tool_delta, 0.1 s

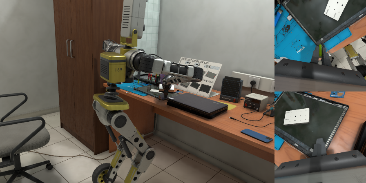R 245 548 1726, 7 78 63, 99 2 -14, 0. L 31 453 1907, -2 100 2, -13 1 -99, 10. Base. Camera 1320, 1 29 96, 100 -4 0

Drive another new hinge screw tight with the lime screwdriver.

R499500502500500500500 L500500501500500500490 B500500500
